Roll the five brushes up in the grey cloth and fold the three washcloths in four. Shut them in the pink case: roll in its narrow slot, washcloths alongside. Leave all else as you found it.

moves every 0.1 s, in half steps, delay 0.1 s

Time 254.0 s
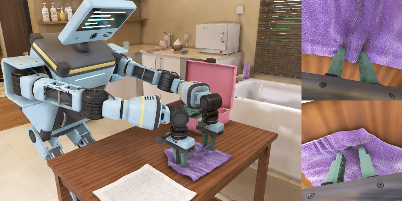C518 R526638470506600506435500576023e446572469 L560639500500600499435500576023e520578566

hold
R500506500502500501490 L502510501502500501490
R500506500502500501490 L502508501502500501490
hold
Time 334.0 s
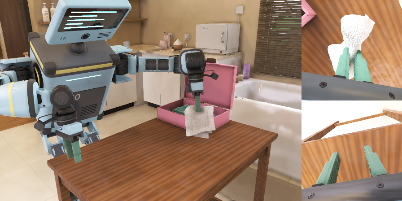C518 R432611439510599490432514572046e351553429 L550597510509599491493491401010e540561588

L554498542494476498500
L551500538493476500500
L551500538493474500500
L551500538493474500500
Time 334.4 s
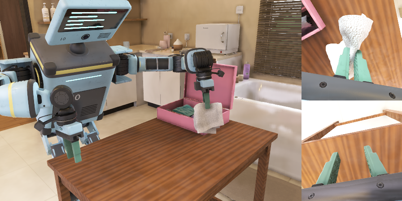C518 R432611439510599490432514572046e351554429 L562597519511599488511486401010e540561598

L550502540491474499500
L550502540491474499500
L550500540493474500500
L549500539493474500500
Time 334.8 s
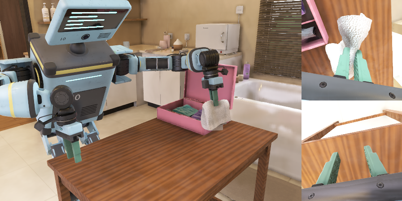C518 R432611439510599490432514572046e351554429 L573597527514598484529481406010e539561605

L550502540493474500500
L551502542491474499500e493494527
L550502547491476499500e491492535
L553508554490476498500e489494536
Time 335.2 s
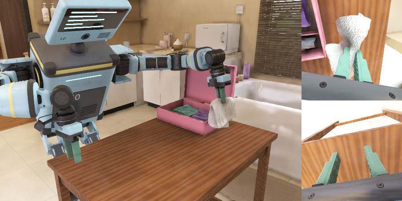C518 R432611439510599490432514572046e351553429 L584597536518597482547475415010e537561611

L554512559490476498500
L548516560488476499500
L535522556488478499500
L510520548488484496500
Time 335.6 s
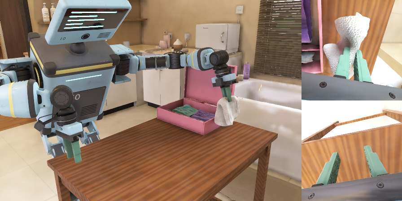C518 R432611439510599490432514572046e351553429 L594600549522595477560469427010e535560619

L485518546490490493500
L466520552490494493500
L453522557490498493500
L450524555492500494500
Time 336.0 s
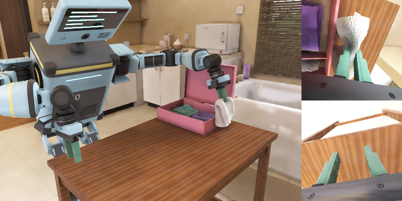C518 R432611439510599490432514572046e351553429 L590605560528592472564460434010e528558633

L451524549493500495500
L458526544495500497500e457486548
L465524537495500497500e460488540
L473520528
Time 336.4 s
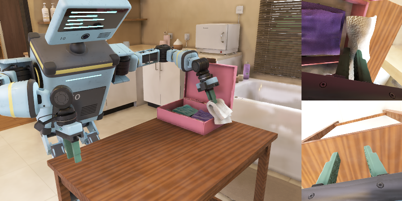C518 R432611439510599490432514572046e351553429 L581610570532589468562455436010e517552647

L478516521498500499500
hold
L498502503
hold
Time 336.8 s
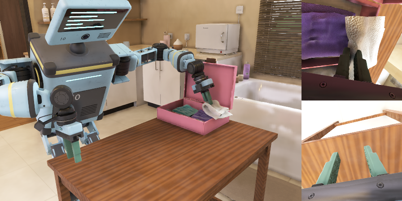C518 R432611439510599490432514572046e351554429 L577613573533588467561453436010e512550651

hold
hold
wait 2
L499500502
L493504507
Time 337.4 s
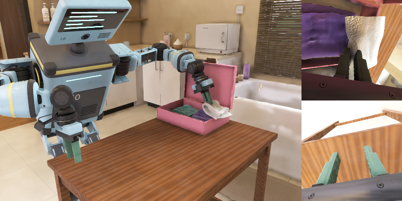C518 R432611439510599490432514572046e351554429 L577613574533589467561454436010e512550651

L485510514
L478518521498500499500
L475522526
L472522527498500499500
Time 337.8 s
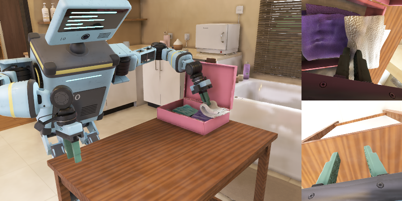C518 R432611439510599490432514572046e351554429 L574615576533588467561453436010e509549653

L472524527498500499500
L471526528
L471528528e473496518
L475530526
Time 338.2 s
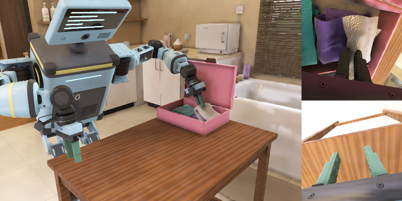C518 R432611439510599490432514572046e351554429 L567621583534588466561452437010e502546658

L478530521501500503500
L483526517
L489520512502500501500
L495510507
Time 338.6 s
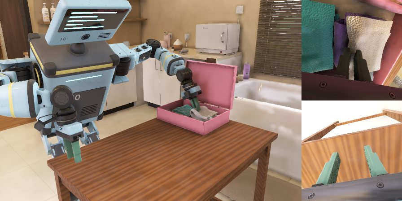C518 R432611439510599490432514572046e351554429 L563626587533588466561453437010e500546659

L499504502502500501500
L500500500
hold
L500500500500500500512
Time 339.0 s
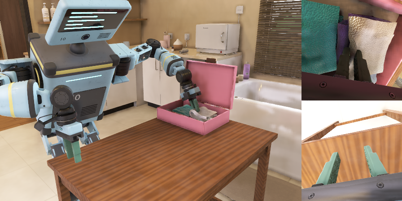C518 R432611439510599490432514572046e351554429 L563628588532589467561454436010e501545659

L497500501
hold
hold
hold
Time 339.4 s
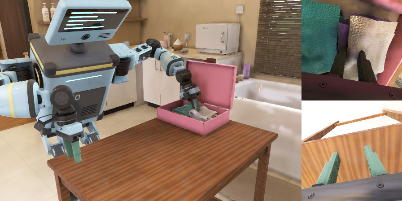C518 R432611439510599490432514572046e351554429 L563628588532589467561454436022e500545659

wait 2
L494480508505500503504
L489460512509500508509
L490446508515504513500
L491442499520508516504
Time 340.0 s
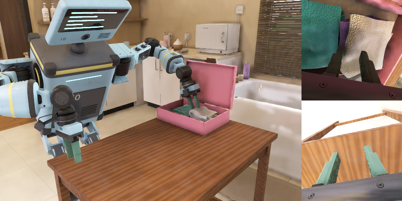C518 R432611439510599490432514572046e351554429 L561622589529591471563459434031e499544660

L492446490523512516500
L491452484523514516505e536512479
L489458478520518514500
L487460474516522511505
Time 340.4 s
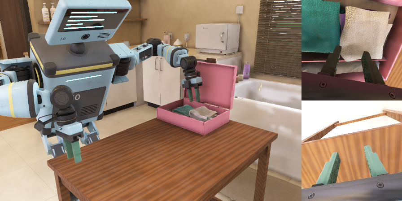C518 R432611439510599490432514572046e351553429 L559611587515598484560478423040e504543657

L483466469516524511500
L482468463516524511503
L483474461515522510500
L482482463513520509500
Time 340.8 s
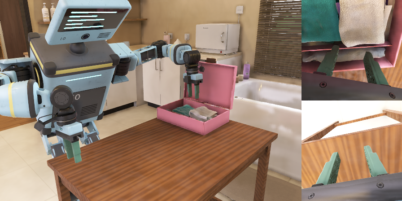C518 R432611439509599490432514572046e351553429 L555603579504600495545494411048e515548649

L484488470510516507500
L487492476507510505500
L494496488503506502500
L498500496502502501503
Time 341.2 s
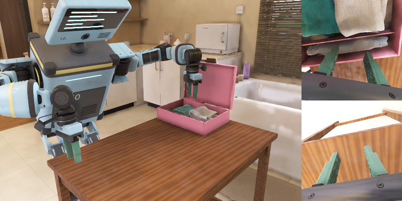C518 R432611439509599490432514572046e351553429 L552601574500600500538500407048e520551644

L500500500
hold
hold
hold
L507504507498496499494
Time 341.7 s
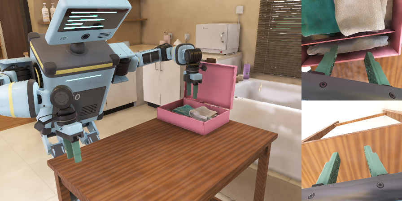C518 R432611439510599490432514572046e351553429 L552601574500600501537501407051e520551643

L515506517498492496486
L521510526500488493500
L523516530500484490491
L526520530498482489500
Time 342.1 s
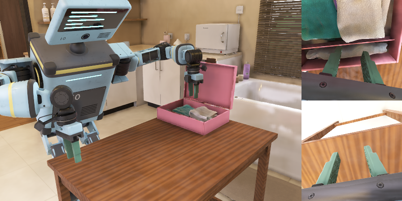C518 R432611439510599490432514572046e351553429 L555602578504600500544499410030e518550645

L526522530498484489491
L526526530500484490500
L522530528498484492491
L523530526498482489500
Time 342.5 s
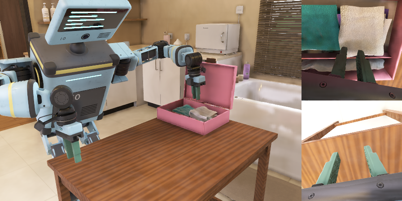C518 R432611439510599490432514572046e351553429 L561608584511599500554494416012e514547649

L522532525498484489491e489498509
L520534524500484490500e493502507
L521534522498484492500
L521538522498486492500
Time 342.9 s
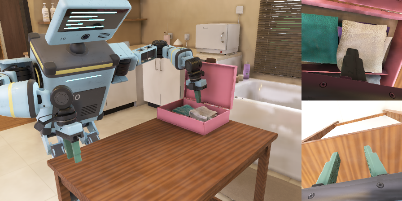C518 R432611439510599490432514572046e351554429 L566615589519598501564489424000e512546651

L520544521498490492500
L514542515497494493500
L509538508496496495500
L506532502
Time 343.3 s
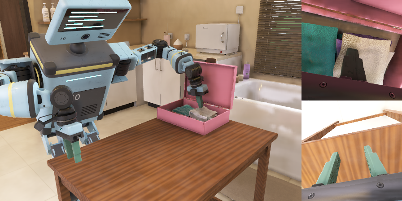C518 R432611439510599490432514572046e351553429 L569624593524597501568484428000e512546651

L504524498
L502512497
L501504498
hold
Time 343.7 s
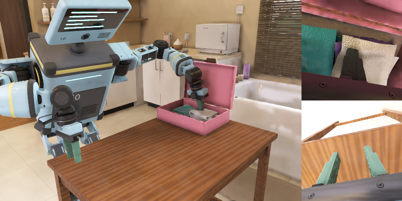C518 R432611439510599490432514572046e351553429 L570628593524597500568483429000e513546650

hold
L502500497
L505500493
L508502488
L509502487
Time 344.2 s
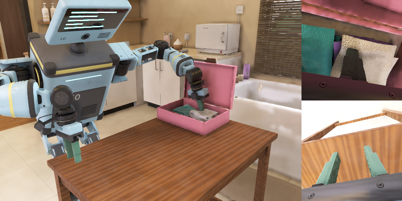C518 R432611439510599490432514572046e351553429 L571628592524597500568483429000e514547649

L510502485
L509502487
L507502490
L506502492
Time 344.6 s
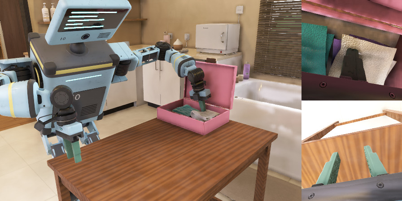C518 R432611439510599490432514572046e351553429 L573628589524597500568483429000e516549647

hold
hold
hold
L500480500
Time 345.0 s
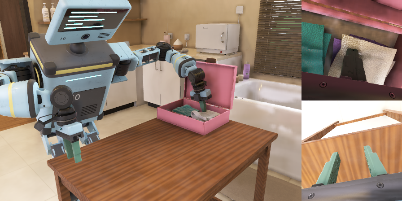C518 R432611439510599490432514572046e351553429 L573629588524597500568483429000e517549647

L498460496500500500510
L492440487501504506500
L485432475501508513520
L481432460502510518500
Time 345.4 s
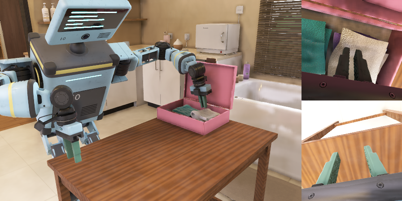C518 R432611439510599490432514572046e351553429 L572619587522598500567485428017e516548648

L478440448502512518500
L475448441503512517500
L474454439503512514500
L471460433501512513500
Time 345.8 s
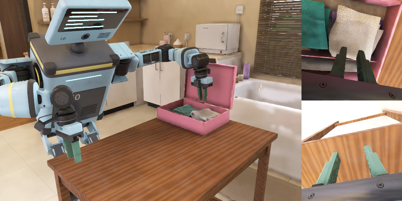C518 R432611439509599490432514572046e351553429 L566605574508600500561495421020e523553640

L469466432501510513500
L475478444502508511500
L486488461500506507500
L492494480
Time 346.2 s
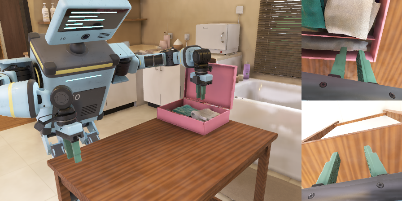C518 R432611439509599490432514572046e351553429 L561600563501600501557500418020e529558632

hold
hold
hold
L507492500499508497500
L516482501499518494503
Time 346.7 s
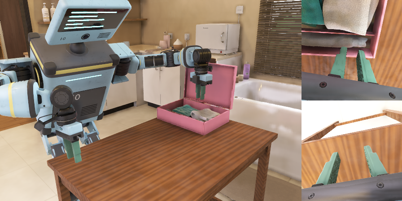C518 R432611439510599490432514572046e351553429 L561599561500600500556500417020e530559630

L524470500498526492500
L530462499500530490500
L532458500500534490500
L533460501498534489500
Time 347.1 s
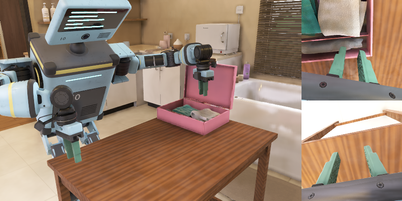C518 R432611439510599490432514572046e351553429 L565594561505600499541497409023e530559629

L533460498498534489500
L533460498498534489500
L533458498498536489503e505494493
L532458500498534489500e505492493
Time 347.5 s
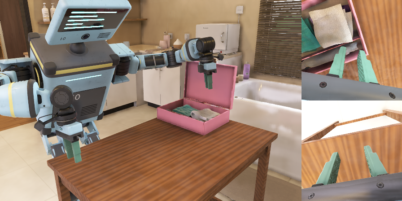C518 R432611439510599490432514572046e351553429 L572585561512599495515493401023e531559627

L533458498498534489500e507492490
L533460498498534489500
L533460498498534489500
L530460499498534489503
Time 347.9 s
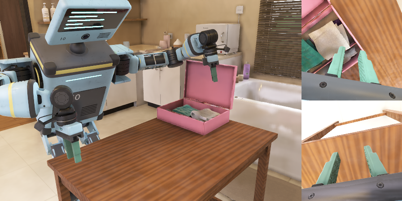C518 R432611439510599490432514572046e351553429 L579576561519598490489491401026e533557625

L531458497498534489500
L531458497498534489500
L531458497498534489500
L530458499498534489500
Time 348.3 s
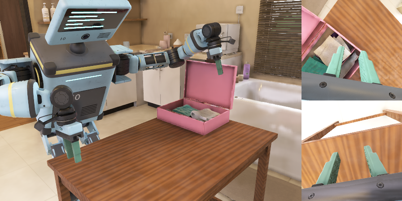C518 R432611439510599490432514572046e351553429 L586567561523596483464492407029e534556621

L530458499498534489500
L531460497498536489504
L531460497498536489500
L530460499500534490500
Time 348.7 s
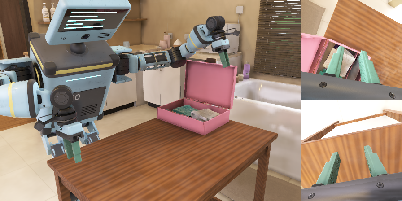C518 R432611439510599490432514572046e351553429 L593558560524594475440494420033e536554616

L527462499500530490500
L523466499500526490500
L518474498498520492500
L513482499499514494500
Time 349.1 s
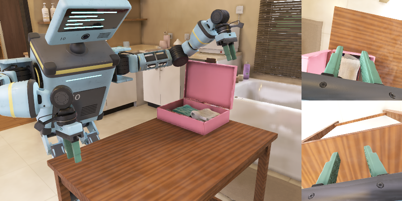C518 R432611439510599490432514572046e351553429 L598550560524592468423498436033e538551610

L507492500499508497500
hold
hold
L500500500
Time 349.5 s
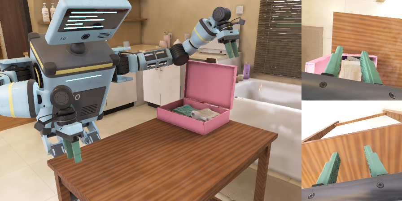C518 R432611439510599490432514572046e351553429 L600547560524591466419500442033e538549608

B499500501
B491502506
B477505516
B462508527
B452510534
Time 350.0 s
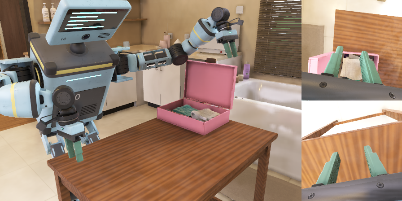C518 R433612442509599491430513570046e352553432 L599548566525591467420500440033e535549614

B449510535
B455509531
B467507523
B484503512
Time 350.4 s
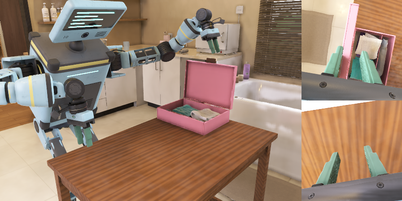C518 R435611467511599491423514563046e356553447 L587547608528591469427500432033e520549647

hold
hold
hold
hold
